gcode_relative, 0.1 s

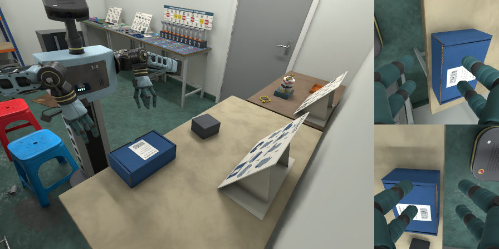R 429 -172 1008, 14 14 -98, -99 0 -14, 54, tips 19 -36 132, 19 34 132, -19 33 132, -19 -34 132. L 388 130 995, 37 -14 -92, 93 0 37, 57, tips 18 38 132, 19 -35 132, -19 -36 132, -19 36 132. Base. Camera 1043 -350 1460, -52 63 -58, 74 67 7

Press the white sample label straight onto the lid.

T1 G91 G1 X-0.7 Y-0.7 Z0.3 A0.0 B0.0 C0.0 S79.5
T2 G91 G1 X0.0 Y0.0 Z0.0 A0.0 B0.0 C0.0 S80.0
